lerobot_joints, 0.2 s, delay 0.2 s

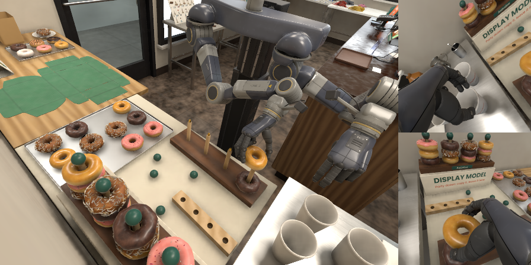R joints -64 63 -21 56 -28 -106 114, 383 305 183, 31 39 -87, 78 -63 0, 74, tips 15 2 124, 23 90 126, 6 91 125, -10 42 58, -22 42 52. L joints 98 76 -53 100 84 -91 -5, 375 485 258, 0 0 -100, -100 0 0, 39, tips 15 -20 125, 24 -74 125, 6 -74 125, -10 -40 66, -21 -39 59. Torso joints 582. Base. Camera 868 415 689, -60 -42 -68, -64 76 9
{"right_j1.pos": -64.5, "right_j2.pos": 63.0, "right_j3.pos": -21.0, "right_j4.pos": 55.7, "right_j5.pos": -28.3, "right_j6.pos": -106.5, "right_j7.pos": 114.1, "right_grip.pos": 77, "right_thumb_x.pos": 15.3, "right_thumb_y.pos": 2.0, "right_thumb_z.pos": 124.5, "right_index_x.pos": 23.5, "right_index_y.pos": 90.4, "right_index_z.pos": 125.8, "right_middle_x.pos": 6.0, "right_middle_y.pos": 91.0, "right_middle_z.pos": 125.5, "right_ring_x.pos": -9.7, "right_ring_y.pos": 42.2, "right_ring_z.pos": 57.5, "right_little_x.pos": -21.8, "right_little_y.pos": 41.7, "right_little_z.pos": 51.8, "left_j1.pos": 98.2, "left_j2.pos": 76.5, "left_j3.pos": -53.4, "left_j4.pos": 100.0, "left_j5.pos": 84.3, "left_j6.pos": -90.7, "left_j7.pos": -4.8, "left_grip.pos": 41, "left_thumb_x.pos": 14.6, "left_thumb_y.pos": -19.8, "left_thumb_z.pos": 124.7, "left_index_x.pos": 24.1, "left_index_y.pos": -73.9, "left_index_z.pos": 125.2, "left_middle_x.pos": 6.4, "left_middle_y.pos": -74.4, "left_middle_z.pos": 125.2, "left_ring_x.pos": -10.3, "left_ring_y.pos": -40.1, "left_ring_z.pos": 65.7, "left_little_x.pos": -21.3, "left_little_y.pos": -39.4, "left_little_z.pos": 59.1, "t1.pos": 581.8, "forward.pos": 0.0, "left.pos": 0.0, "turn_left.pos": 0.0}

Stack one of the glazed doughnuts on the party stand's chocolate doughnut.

{"right_j1.pos": -66.1, "right_j2.pos": 64.2, "right_j3.pos": -20.7, "right_j4.pos": 52.6, "right_j5.pos": -28.1, "right_j6.pos": -105.4, "right_j7.pos": 115.8, "right_grip.pos": 61, "right_thumb_x.pos": 15.9, "right_thumb_y.pos": 9.0, "right_thumb_z.pos": 125.0, "right_index_x.pos": 23.4, "right_index_y.pos": 86.8, "right_index_z.pos": 126.1, "right_middle_x.pos": 5.9, "right_middle_y.pos": 87.5, "right_middle_z.pos": 125.3, "right_ring_x.pos": -9.8, "right_ring_y.pos": 42.4, "right_ring_z.pos": 57.5, "right_little_x.pos": -21.5, "right_little_y.pos": 41.5, "right_little_z.pos": 52.2, "left_j1.pos": 98.1, "left_j2.pos": 76.5, "left_j3.pos": -53.4, "left_j4.pos": 100.0, "left_j5.pos": 84.3, "left_j6.pos": -90.7, "left_j7.pos": -4.8, "left_grip.pos": 41, "left_thumb_x.pos": 14.7, "left_thumb_y.pos": -19.9, "left_thumb_z.pos": 124.7, "left_index_x.pos": 24.1, "left_index_y.pos": -74.0, "left_index_z.pos": 125.2, "left_middle_x.pos": 6.3, "left_middle_y.pos": -74.4, "left_middle_z.pos": 125.1, "left_ring_x.pos": -10.3, "left_ring_y.pos": -40.1, "left_ring_z.pos": 65.7, "left_little_x.pos": -21.7, "left_little_y.pos": -39.4, "left_little_z.pos": 58.5, "t1.pos": 581.9, "forward.pos": 0.0, "left.pos": 0.0, "turn_left.pos": 0.0}
